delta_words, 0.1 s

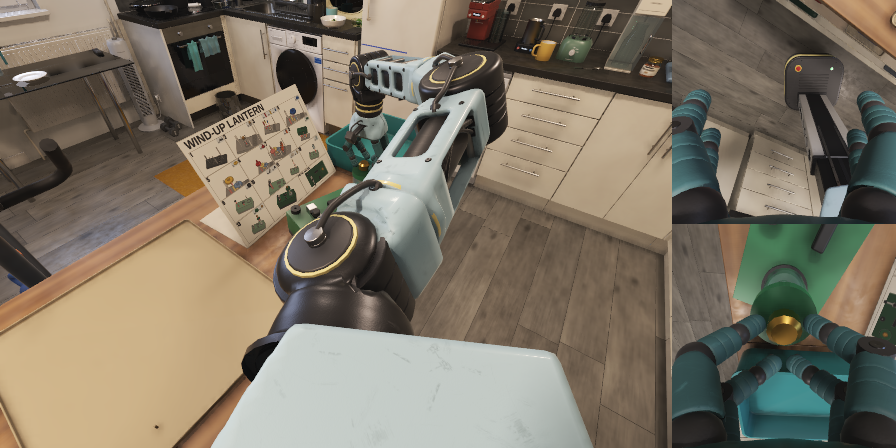R 79 437 682, 5 100 7, -85 0 53, 29, tips 19 -22 131, 19 23 131, -19 9 127, -19 -10 127. L -303 278 -275, 0 100 0, 12 0 99, 112, tips 19 66 131, 19 -66 131, -19 -66 131, -19 66 131. Base. Head -83 44. Camera 623, 0 69 72, 100 0 0

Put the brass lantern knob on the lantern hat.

R left 9 near 1 ccw 38 open 6t500497500i500503500m500513503r500487503 L right 0 tipaway 0 B500500500 E501500
